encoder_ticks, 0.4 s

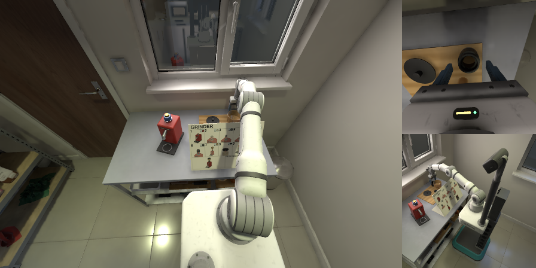R joints 13 72 43 0 65 -13, 784 -166 885, 0 0 -100, 0 -100 0, 80. Torso joints 576. Base. Camera -1 146 1600, 62 -3 -78, -5 -100 0
2194,2868,2541,2046,2782,1905,80,576,0,0,2048

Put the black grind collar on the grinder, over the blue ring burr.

2194,2903,2528,2046,2761,1905,80,576,0,0,2048
